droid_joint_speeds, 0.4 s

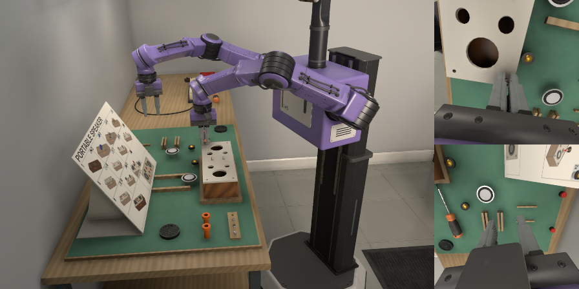R joints 117 37 67 71 -32 -112 -13, 598 -258 203, 0 0 -100, 99 -17 0, 36. L joints 123 -12 59 77 -24 -79 -18, 440 -125 103, 0 0 -100, 94 -34 0, 8. Torso joints 689. Base. Camera 871 1084 732, -33 -83 -45, -92 39 -4

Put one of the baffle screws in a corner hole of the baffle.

[0.00, 0.00, 0.00, 0.00, 0.00, 0.00, 0.00, 0.61, 0.00, 0.00, 0.00, -0.01, 0.01, -0.01, 0.00, 0.81, 0.000, 0.000, 0.000, 0.000]
